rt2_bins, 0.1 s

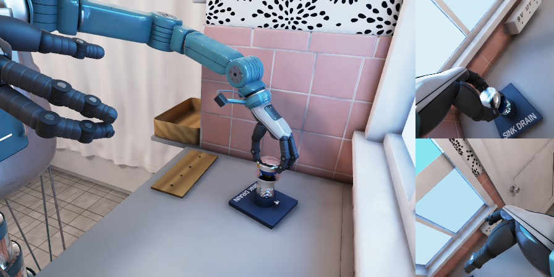R 476 -21 396, 57 75 -33, 67 -66 -34, 96, tips 15 -12 123, 21 106 124, 4 106 125. L 585 373 130, -1 1 -100, -96 28 1, 51, tips 17 -13 125, 24 -78 125, 7 -79 125. Base. Camera 695 -228 469, -38 82 -43, 90 43 3

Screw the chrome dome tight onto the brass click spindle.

0 128 128 128 128 128 128 0 128 128 128 128 128 128 128 128 128 128 128 128 129 128 101 161 127 127 127 128 128 128 128 128 128 128 128 128
